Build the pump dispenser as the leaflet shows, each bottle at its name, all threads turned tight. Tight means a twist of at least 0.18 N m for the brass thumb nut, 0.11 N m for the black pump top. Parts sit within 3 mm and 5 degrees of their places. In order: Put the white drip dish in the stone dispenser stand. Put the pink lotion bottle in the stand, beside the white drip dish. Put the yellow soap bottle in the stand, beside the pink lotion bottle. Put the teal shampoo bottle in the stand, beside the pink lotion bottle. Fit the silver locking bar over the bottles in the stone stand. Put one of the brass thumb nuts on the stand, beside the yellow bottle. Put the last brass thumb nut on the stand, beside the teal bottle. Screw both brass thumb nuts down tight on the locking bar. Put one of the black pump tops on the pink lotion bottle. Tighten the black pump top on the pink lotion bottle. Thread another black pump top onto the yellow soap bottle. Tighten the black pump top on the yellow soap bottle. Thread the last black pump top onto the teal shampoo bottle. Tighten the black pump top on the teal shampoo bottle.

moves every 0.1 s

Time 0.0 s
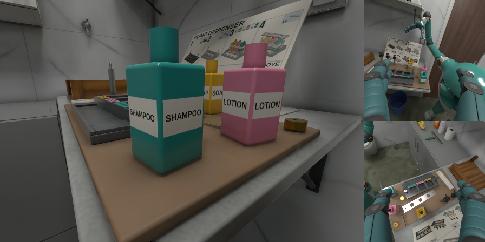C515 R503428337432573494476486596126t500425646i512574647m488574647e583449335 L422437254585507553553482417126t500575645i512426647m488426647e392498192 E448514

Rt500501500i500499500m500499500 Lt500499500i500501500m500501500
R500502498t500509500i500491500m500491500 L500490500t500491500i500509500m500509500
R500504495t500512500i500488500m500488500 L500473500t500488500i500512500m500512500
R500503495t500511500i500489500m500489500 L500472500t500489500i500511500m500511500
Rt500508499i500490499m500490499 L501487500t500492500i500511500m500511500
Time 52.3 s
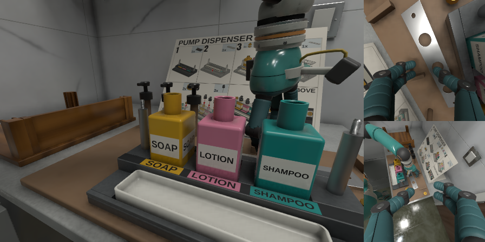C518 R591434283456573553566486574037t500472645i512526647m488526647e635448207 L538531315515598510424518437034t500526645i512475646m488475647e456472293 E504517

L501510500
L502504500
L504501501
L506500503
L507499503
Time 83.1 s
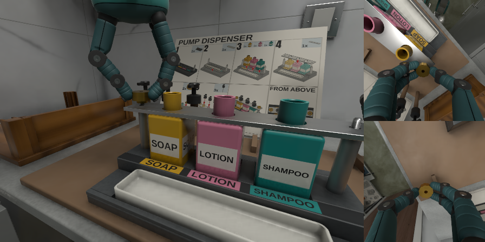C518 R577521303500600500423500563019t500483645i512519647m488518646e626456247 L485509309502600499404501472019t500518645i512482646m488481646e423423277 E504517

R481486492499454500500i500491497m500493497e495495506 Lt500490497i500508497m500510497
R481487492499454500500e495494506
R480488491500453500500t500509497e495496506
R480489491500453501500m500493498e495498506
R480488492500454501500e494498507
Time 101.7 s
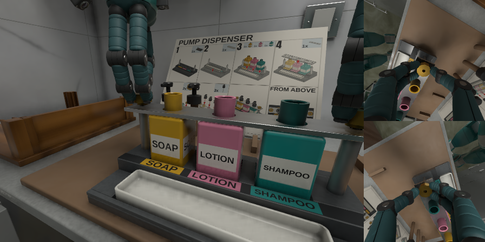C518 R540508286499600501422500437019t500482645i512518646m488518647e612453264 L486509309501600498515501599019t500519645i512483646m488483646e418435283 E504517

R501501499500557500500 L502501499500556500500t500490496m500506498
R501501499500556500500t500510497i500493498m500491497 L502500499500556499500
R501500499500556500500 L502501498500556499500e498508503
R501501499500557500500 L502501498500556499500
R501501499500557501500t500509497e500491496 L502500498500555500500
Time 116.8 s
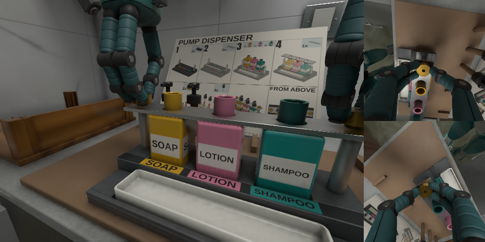C518 R540508286499600501412500453018t500482645i512517646m488518646e612454264 L486509309501600499545501589018t500518645i512484646m488482646e417437284 E504517

R500499499500556500500t500518492i500488495m500486494 L502501498500559500500e500507503
R500499500500556500500t500516493i500489496m500487495 L502500498500558500500i500514495m500514495
R500499500500556501500t500514495i500490497m500488496 L502501498500558500500
R500499500500556501500t500515494 L501501497500559499500
R500499500500556501500t500517493i500488496m500487495e499490497 L501501497500559499500
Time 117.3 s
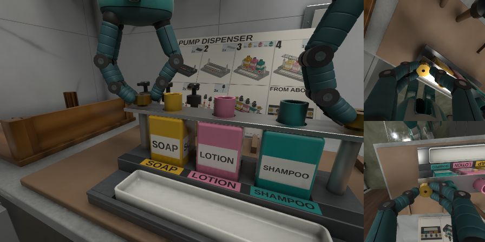C518 R540509285499600502415499552018t500482645i512518646m488518646e612451263 L486509309501600499600499501018t500518645i512483646m488482646e416443286 E504517

R500499500500557500500t500519492i500487495m500485495 L501501497500558500500
R500499500500557500500 L500501497500558500500e499507502
R500499501500555501500t500518492 L500501498500557500500
R500499501500547501500 L500501498500549500500
R500499501500539500500 L500501498500540500500
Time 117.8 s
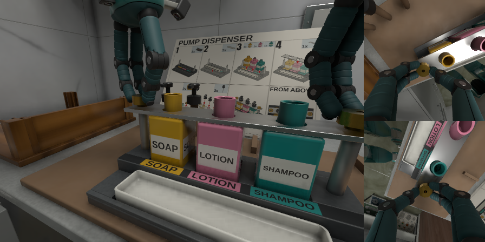C518 R539509285499600501498499600018t500482645i512517646m488518647e611447262 L486509309501600499553499415018t500518645i512483646m488482646e415447287 E504517

R501499501500536500500 L500501498499536500500
R501499501500536500500e499493498 L500501498499535500500t500483492
R501499500500535500500t500517493i500489496m500487495 L500500499500535500500
R501499500500535500500 L500500499500535500500e499502500
R501499501500535500500 L500501499500535500500
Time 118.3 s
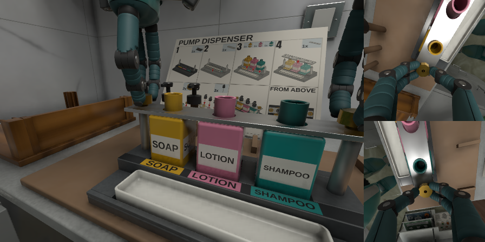C518 R539509285499600501559499580018t500482645i512517646m488518647e610445261 L486509309501600499489499401018t500518645i512483646m488482646e414450287 E504517

R501499501500535500500 L500501499500535500500t500482492m500515494
R501499500500536500500 L500500499500536500500
R502499500500533500500 L500500499499533500500
R502499500500521500500 L500500500499521500500
Rm500485494 L500500499500508500500
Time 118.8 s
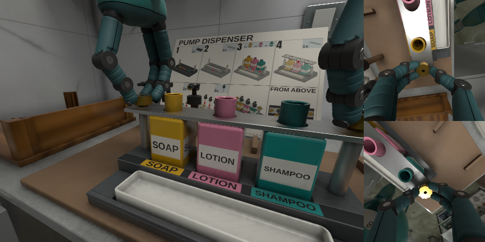C518 R539509286499600502593500536018t500482645i512515646m488519647e610443261 L486509309501600499438499422018t500518645i512482647m488483646e414453288 E504517

R502499498500502500500 Lt500481492i500517494m500514495
Ri500493497
Rt500513495i500495498m500488496 Lt500485494i500514495m500511496
Rt500504499i500498500m500496499 Lt500495498i500505499m500504499
Rt500499500i500501500m500501500 Lt500501500i500499500m500499500
Rt500498500i500502500m500502500 Lt500502500i500498500m500498500
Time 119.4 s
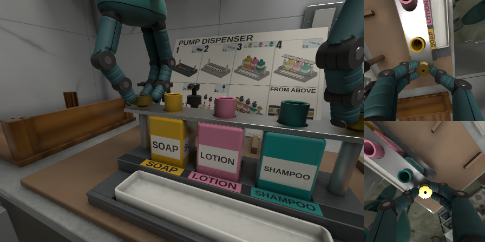C518 R539509286499600502594500535020t500481646i512516646m488520647e610443261 L485509309501600499437500422020t500519645i512481647m488482646e414453288 E504517

Rt500497500i500503500m500503500 Lt500503500i500497500m500497500
Rt500497500i500504500m500504500 Lt500504500i500496500m500496500
Rt500495499i500507500 Lt500505500i500496500m500495500
Lm500496500
Ri500504500 L500500501
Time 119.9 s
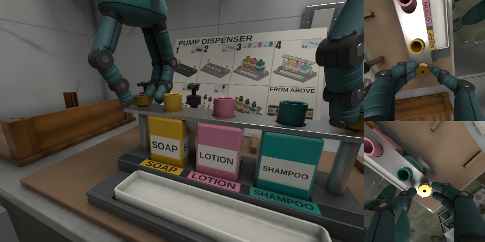C518 R539508286499600502594500535031t500475645i512523646m488524647e610443261 L486510308501600499437500423031t500524645i512476647m488476646e414453288 E504517

Rt500499500 Lm500499500
R500499500 L500499500
R500492500 L500491500500499500500m500501500
R502484501 L502482503500495500500
R513481508 L511480516500482500500
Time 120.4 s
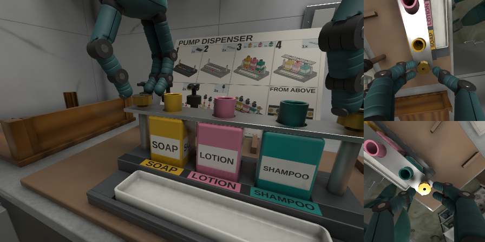C518 R539505286499600502594500535033t500474645i512524646m488524647e610442260 L486506309501600499439500421032t500525645i512475647m488475646e415451288 E504517

R526483516 L520484529500469500500e528489506
R536487522e516499482 L526490538500462500500e537491507
R539491524e515501483 L528494541500460500500
R539492525e513502485 L528496542500459501500
R540495524 L527500541501460501500
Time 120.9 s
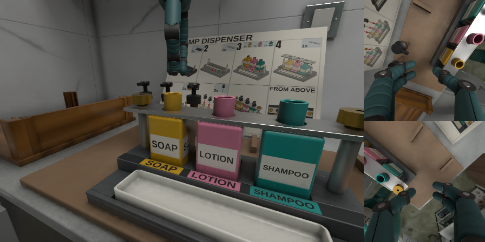C518 R557498297499600501594500535033t500474645i512524646m488524647e618442252 L499500329501600498503498400032t500525645i512475647m488476646e435448291 E504517

R540495525 L524500536501465500500
R539496524 L519499528501472500500
R533497520 L510500516501484500500
R526498516
R514499509
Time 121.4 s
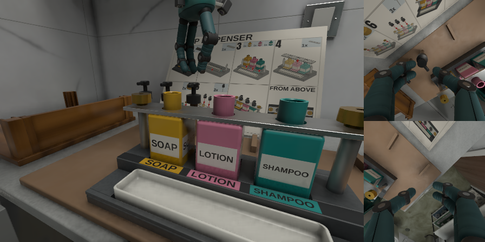C518 R576496308499600501594501535033t500474645i512524646m488524647e621444248 L507500341501600498543498410032t500525645i512475647m488476646e452450291 E504517

hold
hold
hold
L501511503t500505500i500496499m500496500
L500522504
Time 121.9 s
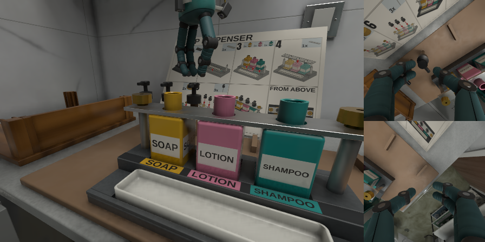C518 R577496309499600502594500535033t500474645i512524646m488524647e622444248 L508503341501600499543498410036t500527645i512474647m488474646e452450292 E504517

L500528503
L500526502i500498500m500498500
L500523501500501499500
L500517500
L500509500
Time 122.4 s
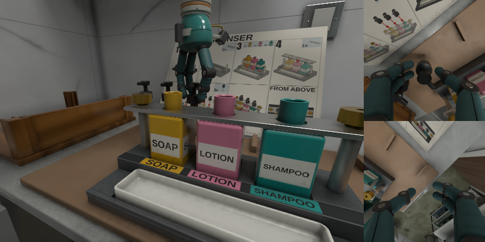C518 R577496309499600502594500535033t500474645i512524646m488524647e622444248 L507515342502600499542498409041t500530645i512471646m488472646e451457293 E504517

L500503500
hold
hold
L500501500500499500500t500497500i500504500m500504500
Lt500491500m500505500
Lt500496500i500504500
